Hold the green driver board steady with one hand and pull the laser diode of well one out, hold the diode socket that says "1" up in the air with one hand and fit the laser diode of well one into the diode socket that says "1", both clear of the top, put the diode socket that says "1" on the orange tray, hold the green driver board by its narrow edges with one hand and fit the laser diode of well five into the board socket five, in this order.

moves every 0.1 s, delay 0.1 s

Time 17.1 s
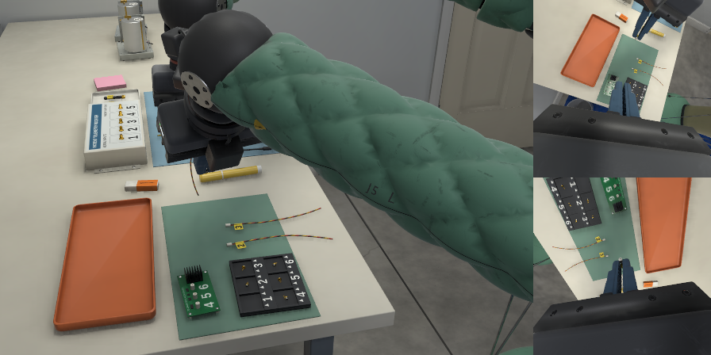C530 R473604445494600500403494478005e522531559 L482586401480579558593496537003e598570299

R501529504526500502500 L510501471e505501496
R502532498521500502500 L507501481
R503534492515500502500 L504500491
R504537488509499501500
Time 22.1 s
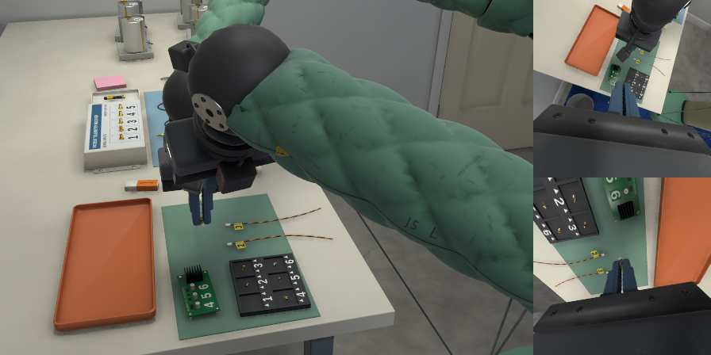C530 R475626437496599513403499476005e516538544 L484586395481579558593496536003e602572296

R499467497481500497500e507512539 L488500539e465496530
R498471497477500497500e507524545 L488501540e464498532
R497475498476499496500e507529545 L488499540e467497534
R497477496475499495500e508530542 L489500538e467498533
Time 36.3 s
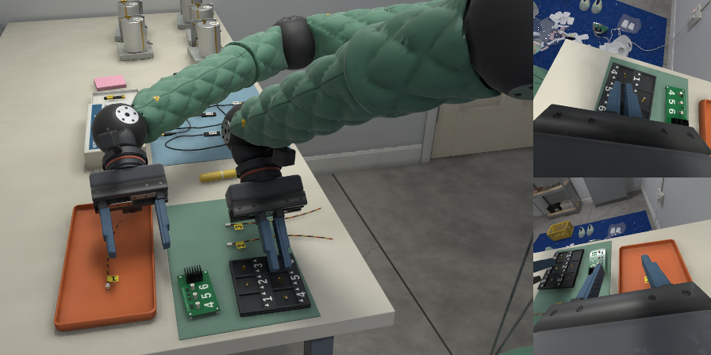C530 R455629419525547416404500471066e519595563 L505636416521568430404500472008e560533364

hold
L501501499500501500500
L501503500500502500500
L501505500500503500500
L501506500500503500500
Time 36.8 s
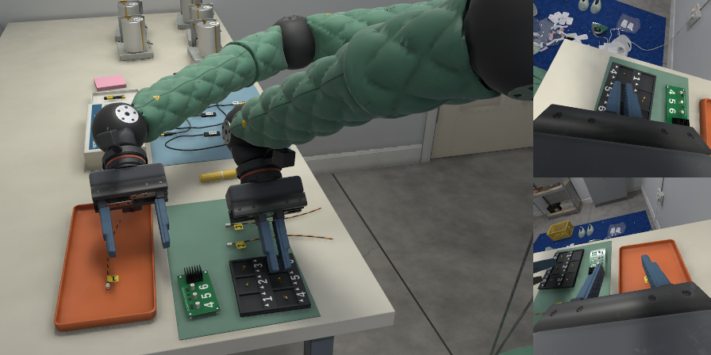C530 R454629419525547416404500471066e519595563 L505636416520568430404500473008e560533364

L501505499
L501505499500501500500
L501505499
L501504499
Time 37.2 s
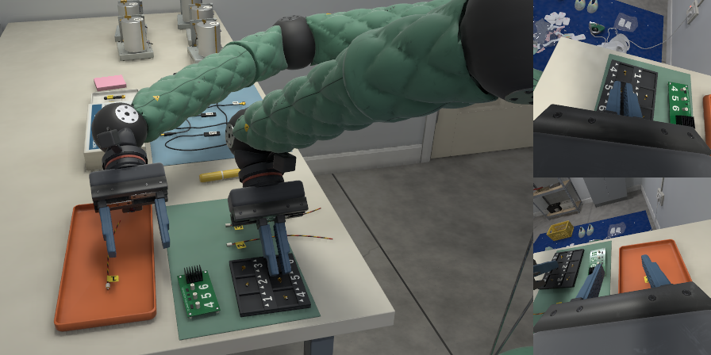C530 R454629419525547416404500471066e519595563 L505638416518568429403500476008e559534364

L501503499
L501503499
L501503499
L501502499
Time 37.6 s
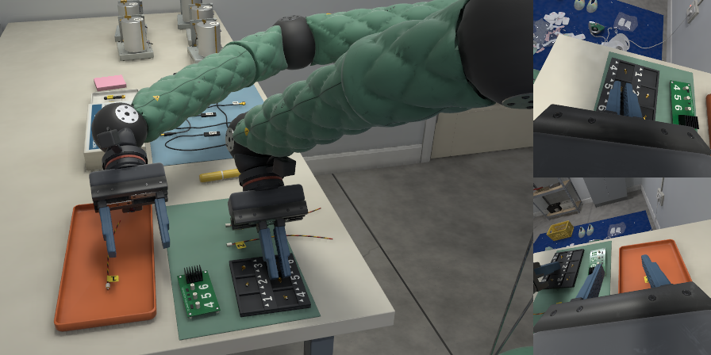C530 R454629419525547416404500471066e519595563 L505640416518568429403501476008e559535364

hold
L502502499
hold
hold
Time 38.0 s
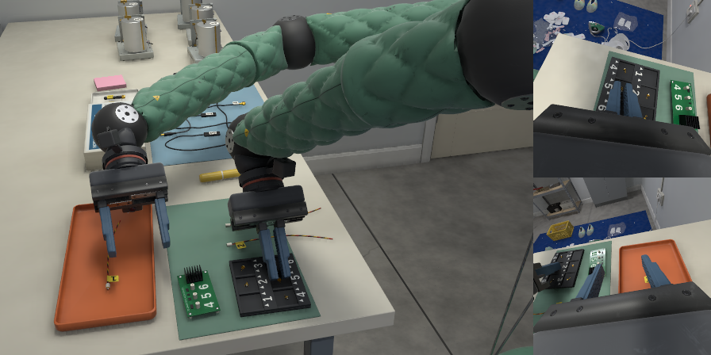C530 R455629419525547416404500471066e519595563 L505640416518568429403500476008e559536364

hold
hold
hold
L501501499
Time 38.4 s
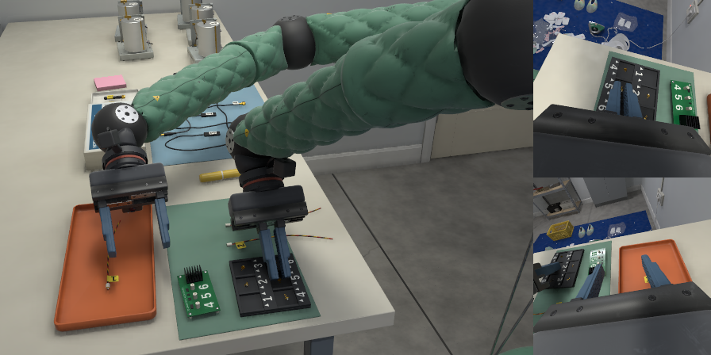C530 R454629419525547416404500471066e519595563 L505640416518568429403500476008e559536364

L501500499
L501500498
hold
L501501498
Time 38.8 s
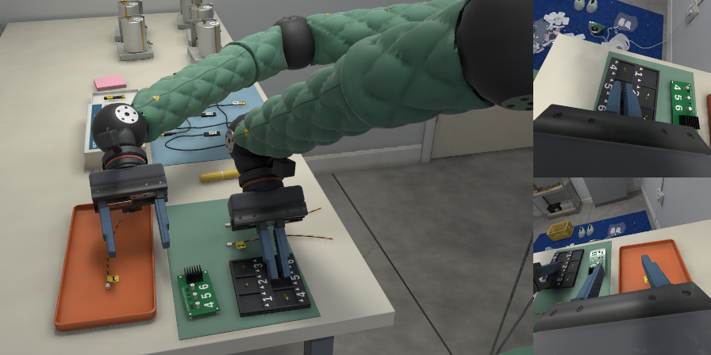C530 R454629419525547416404500471066e519595563 L505640416518568429403501476008e559536364

hold
hold
L501501499500501501493
hold
L501501499500500500500
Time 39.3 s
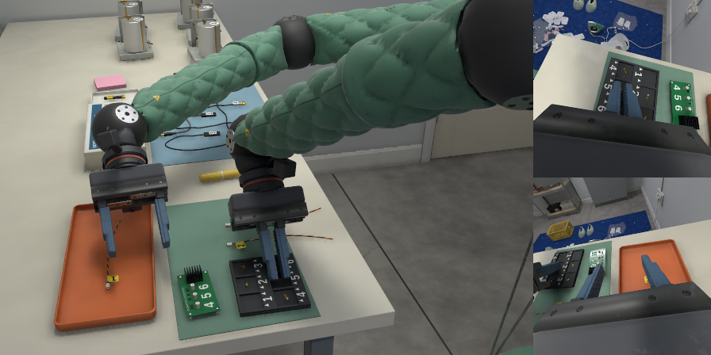C530 R454629419525547416404500471066e519595563 L505640416517568429403500477006e559535364

hold
hold
hold
hold
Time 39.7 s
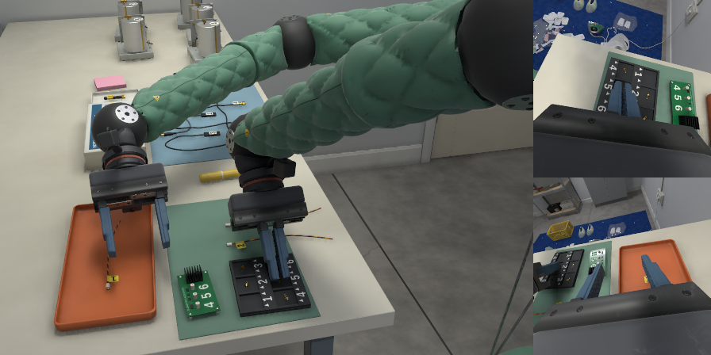C530 R454629419525547416404500471066e519595563 L505640416517568429403500477005e559536364

hold
hold
L501500499
L501498499
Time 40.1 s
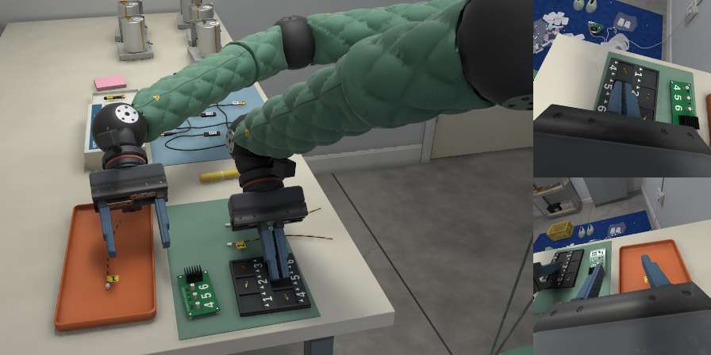C530 R454629419525547416404500471066e519595563 L505640416517568429403500477005e559536364

L501493499
L500488499502502499500
L497485498505505497500e498499506
L493485496508509494500e500499501
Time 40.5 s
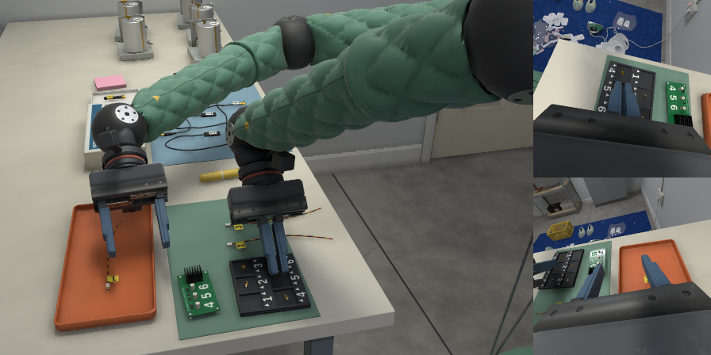C530 R454629419525547416404500471066e519595563 L504637416516569430402502479005e560534363

L487487495513515490500e501504493
L483491494518521487500e502511485
L481495493520524486500e502515483
R502501499 L480497492521527487500
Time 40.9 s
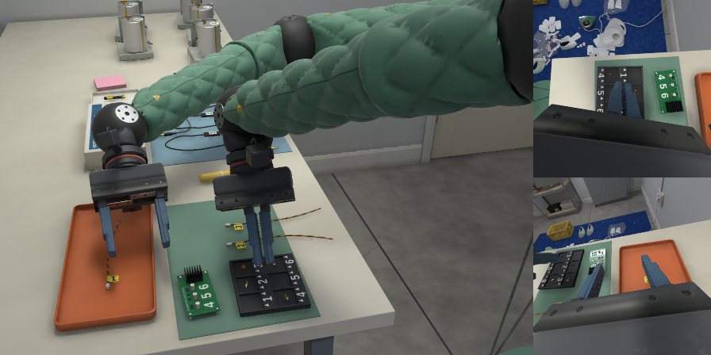C530 R454629419525547416404500471066e519595563 L498632414513580442402519506005e563532355

R504500499 L479498493521529489500
R507501498 L479499493521530490500
R513501497 L479500493520531492500e501525485
R520502495 L479503493520532494500e500525488
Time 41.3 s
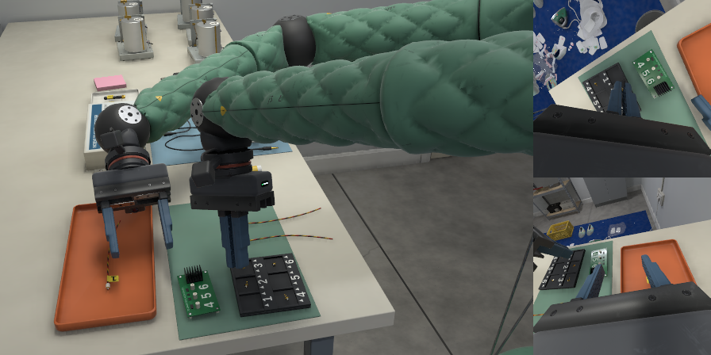C530 R456629419525547416404500471066e519595564 L489631412507593465419526552005e568538341

R526503494 L479504494519532496500
R530504493 L479505493518532498500
R529505493 L483507494516527500500
R526506494 L487509496513522500500
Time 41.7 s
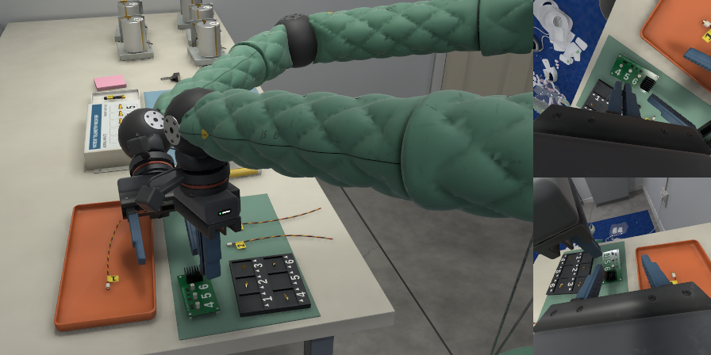C530 R467631416525547416404500471066e520595567 L479632409502599489453510588005e572548331

R519508496 L492510497508515500500
R513508497 L495510498505509501500e491514510
R508508498 L498508499502504501500
R504505499 L501506499
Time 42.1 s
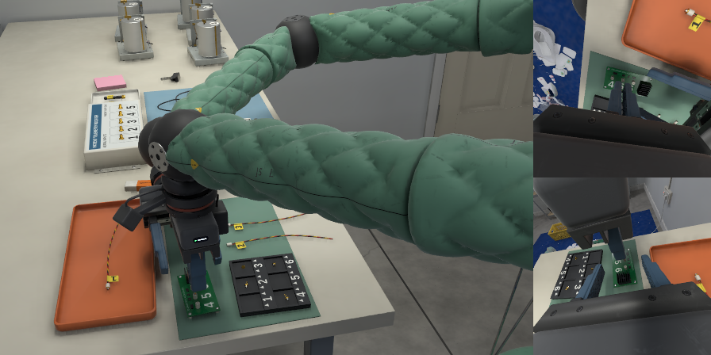C530 R474634415525547416404500471066e522597570 L476636408500600500471500596005e573555327

R502503499 L501503500500500500500
L501501499
hold
hold
R501505499500500500496 L501501500500499500500
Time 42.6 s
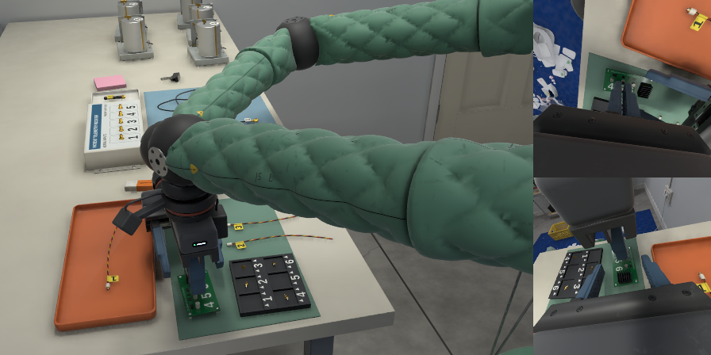C530 R474635415525547416404500471066e522598569 L476637408500600500471500596005e573556327

R502510498500500500490 L501501500500498500500
R502513499 L501501500500496500500
R501511499e502510499 L501501499500494500500
R501508499 L501502499500492500500
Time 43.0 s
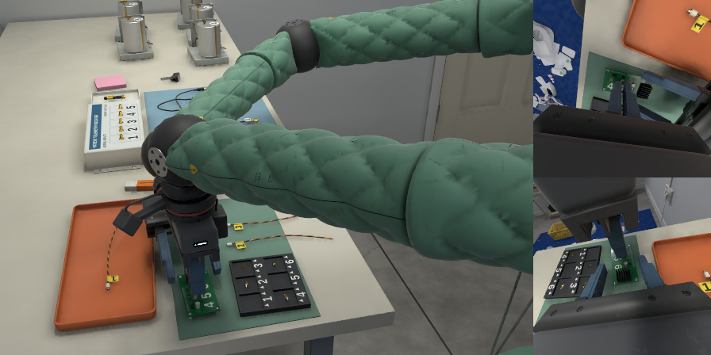C530 R474638415526547415404500471056e522599569 L475638408501600500468500595005e573556327

R502504499500500500480 L501502500500492500500
L501503500500492501500
L500502500500493501500
L500502499500493500500
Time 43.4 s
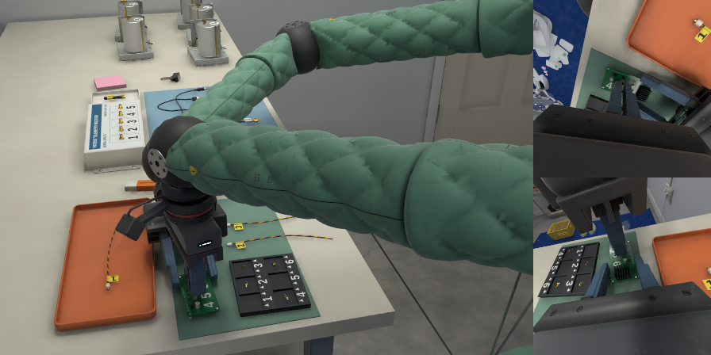C530 R474640415525547415404500471045e522600569 L475638408500600500457500590005e573556327

L500502500500493500500
R501502500 L501502500500494500500
R501503500
L501501499500499500500
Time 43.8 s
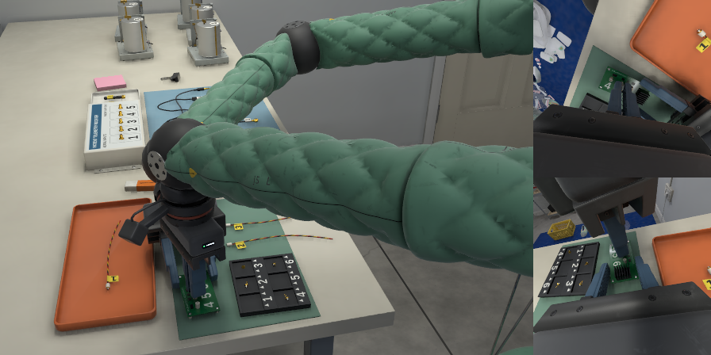C530 R474640415526547415404500471045e522600569 L475639409500600500449500586005e573557327

hold
hold
hold
L500500499500500500508
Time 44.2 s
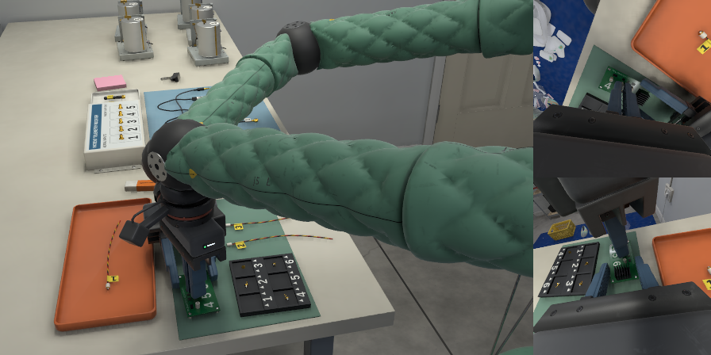C530 R474640415526546415404500471045e522600569 L475639408500600500448500585005e572557328

hold
L500500499
L499500498
L499499498
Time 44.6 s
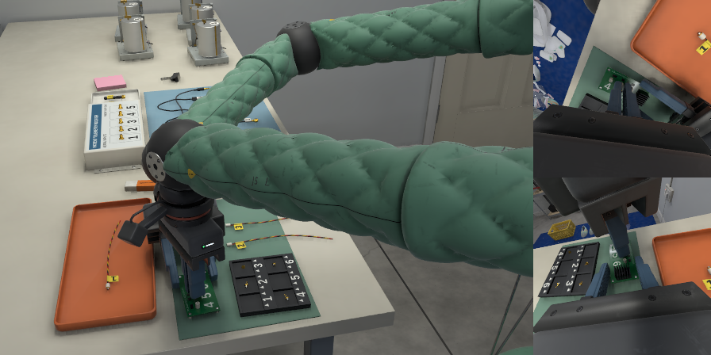C530 R474640415526546415404500471045e522600569 L475639408500600500448500585005e572557328

L500499498501499500508
L500500498
L499500498500500501500
hold
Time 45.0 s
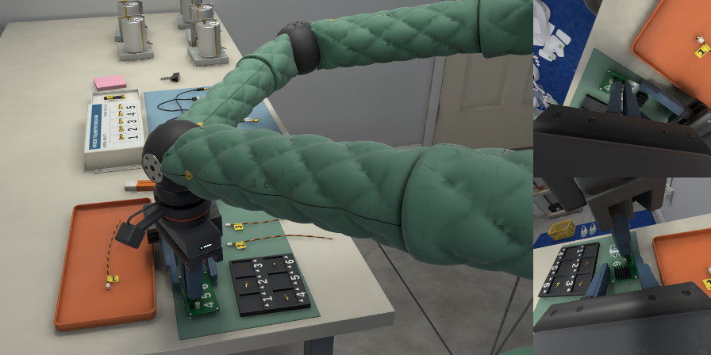C530 R474640415526546415404500471045e522600569 L474639408501600501447500585005e572557328

L500499499
hold
hold
L501499499
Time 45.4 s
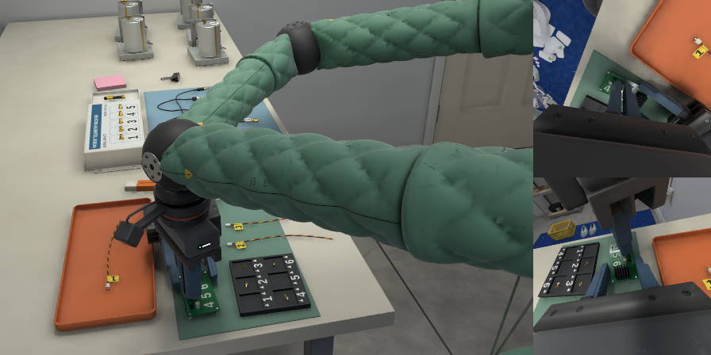C530 R474640415526546415404500471045e522600569 L473639408500600500448500585005e572557328

L502498500
L502497500
L502498500
Le490500515
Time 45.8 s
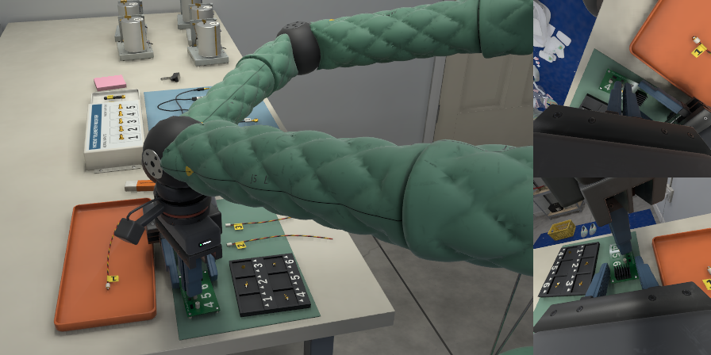C530 R474640415526546415404500471045e522600569 L474638408500600500448500585005e572557328

hold
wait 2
L501500499500500500490
hold
L501500499501500500500
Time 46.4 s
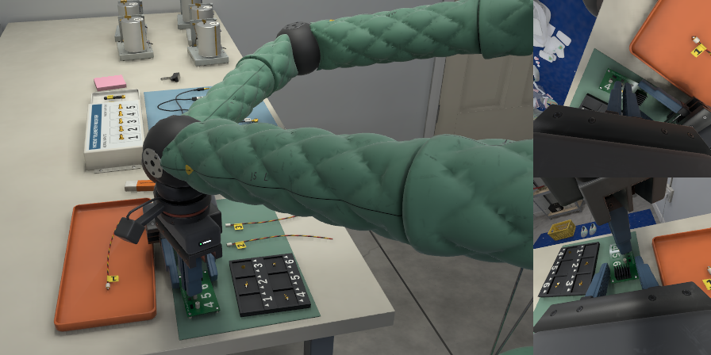C530 R474640415526546415404500471045e522601569 L474638408500600500448500585005e572556328

L500500498502500499500
L500500497502500499500
L500500497502500500500
L500500498502500500500
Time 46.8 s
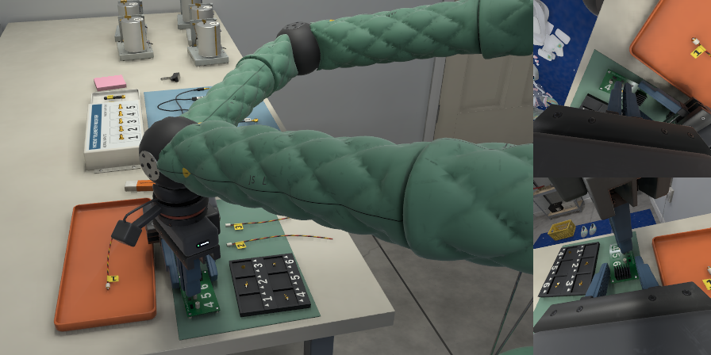C530 R474640415526546415404500471045e522601569 L473637407501600502448499585005e573556328

L500501498502500500500
L500502499
L501503499
L501504499
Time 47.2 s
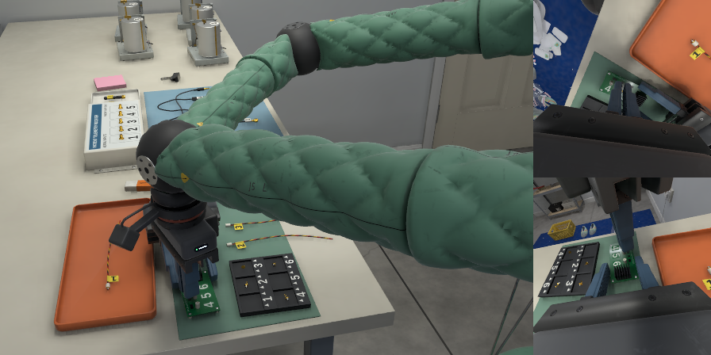C530 R474640415526546415404500471045e522601569 L473638407501600505448497585005e573558327

L501505499499500501500
L501505499498500501500
L501506499497500502500
L501506499496500502500
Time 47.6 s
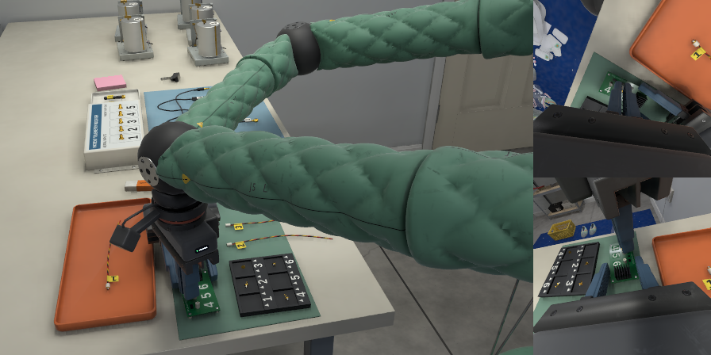C530 R474640415526546415404500471045e522601569 L473638407500600503448497585005e573558327

L501506499496500502500
L501506499497500502500
hold
hold
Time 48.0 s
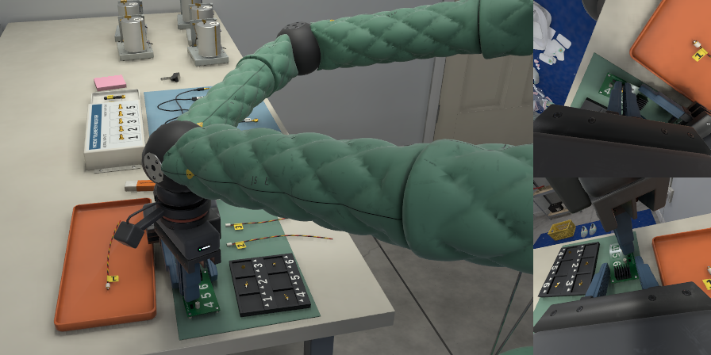C530 R474640415526546415404500471045e522601569 L473639407498600498448500585005e572556328

L501502499500500500510
L501500499500500500505
L501499499501500499500
L501498499502500498500
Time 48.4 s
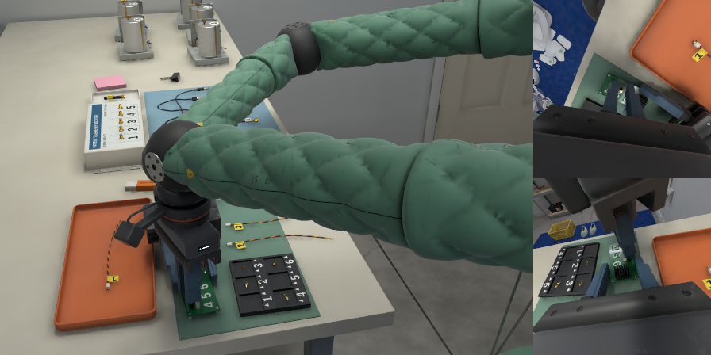C530 R474640415526546415404500471045e522601569 L473639407498600498448500585015e572556328

hold
L502500499500500499500
L502500500
L501500500500500500491
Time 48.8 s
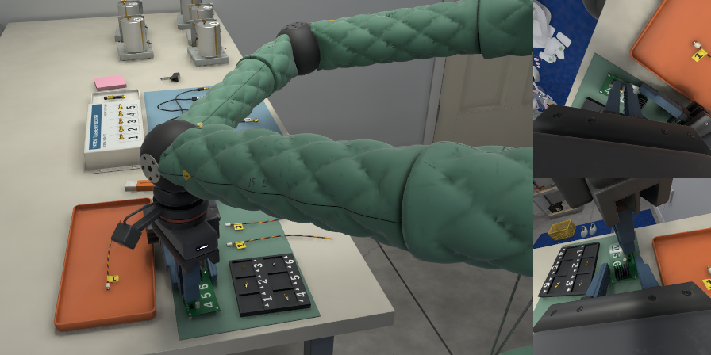C530 R474640415526546415404500471045e522601569 L473639407500600500448500585009e572557328

hold
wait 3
L501501499
L501502499
L501503499
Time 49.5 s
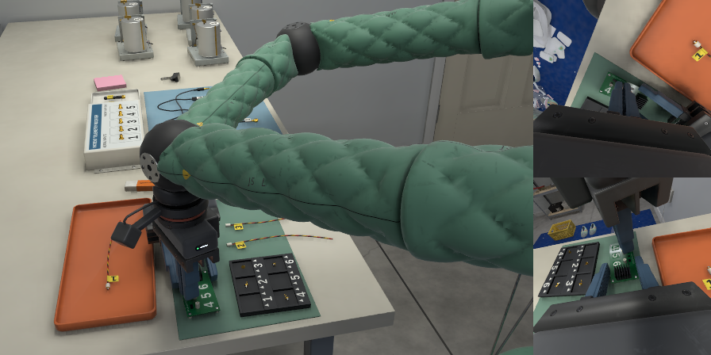C530 R474640415526546415404500471045e522601569 L473639407500600500448500585003e572557328

hold
L501503499
L501504499
hold
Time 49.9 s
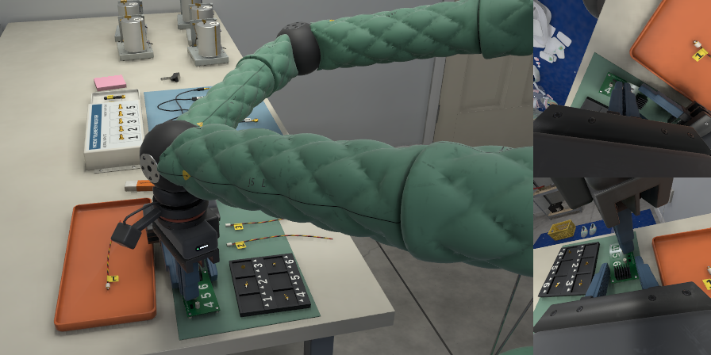C530 R474640415526546415404500471045e522601569 L473639407500600500447500585003e572557328

hold
L501501499
L501499499
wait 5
L501498499500500500512
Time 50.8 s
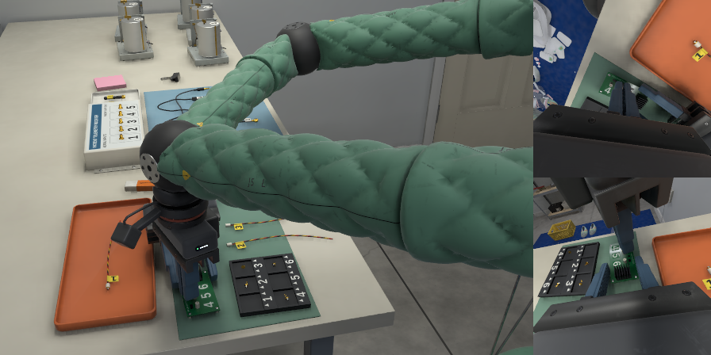C530 R474640415526546415404500471045e522601569 L473639407500600500447500585003e572557328

hold
hold
hold
hold
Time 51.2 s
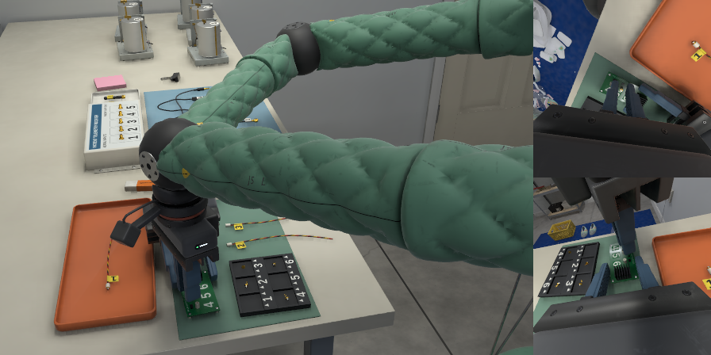C530 R474640415526546415404500471045e522601569 L473638407500600500447500585015e572557328

hold
R502503499501500500504
L502499499
R502502499501500500517 L502494499500500500512
L501486499e492495513
R501497500 L501476500500500500526e493490513
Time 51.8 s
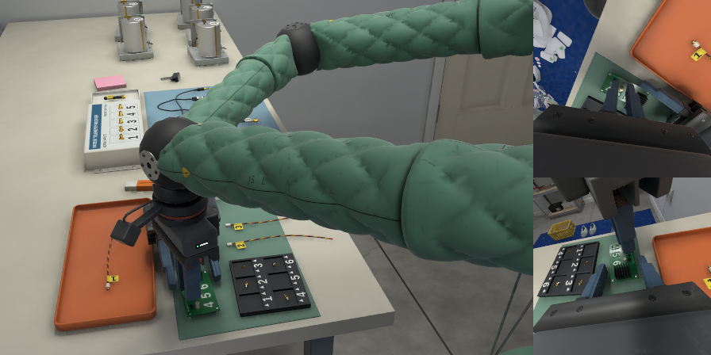C530 R474641415526546415404500471061e522601569 L473637407500600500447500585015e572556328

R501495500 L501466500e494486513
R500491502 L502462499e494486513
R500485505 L502461499e494487513
R499477509 L501468499e493490514
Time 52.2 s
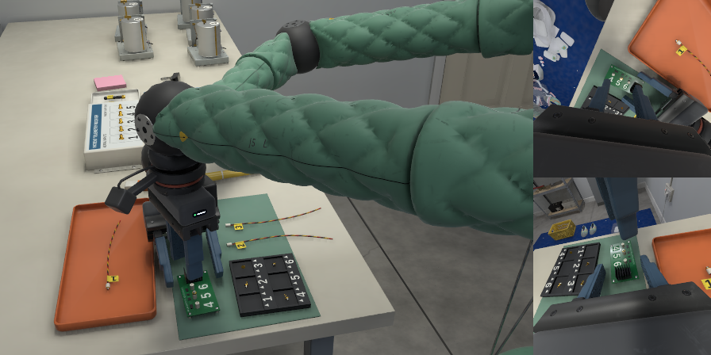C530 R474639415526547415404500471062e522599569 L473624407500600500447500585041e574549328

R497469512 L501476499e491494515
R496464514 L501486499e491496515
R497465514 Le490503514
R498469511 L501500499
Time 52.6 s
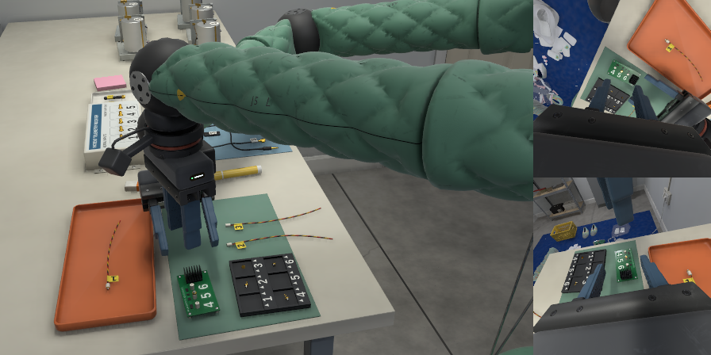C530 R473627420526547415404500471062e523593574 L473614407500600500448500585041e575544328

R498479508
R499487505
hold
hold
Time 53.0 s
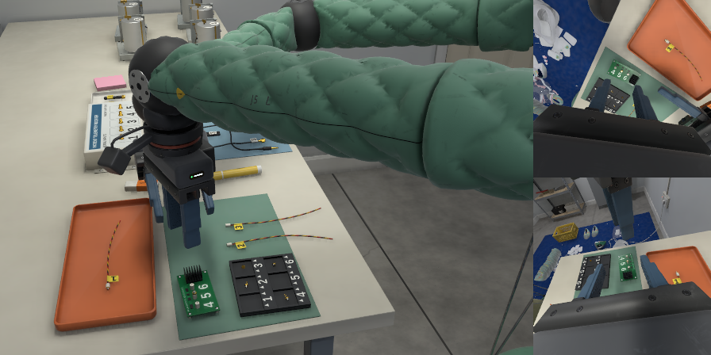C530 R471617424526547415404500471062e523589577 L473613407500600500447500585041e575544328

hold
hold
R503504496500500500503 L502505499501500500482
R504508492500500500504 L502512499501500500473
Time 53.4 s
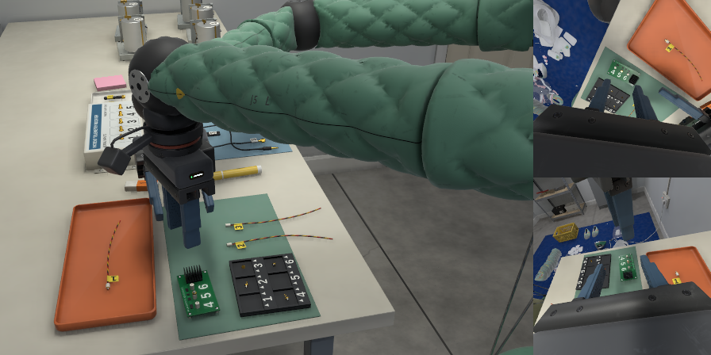C530 R471617424526547415404500471062e523589577 L473614407500600500448500585041e575544328

R505516486 L501522499
R505521483 L501528499e486514516
R506526481 L501533499
R506527482e498517488 L501532500
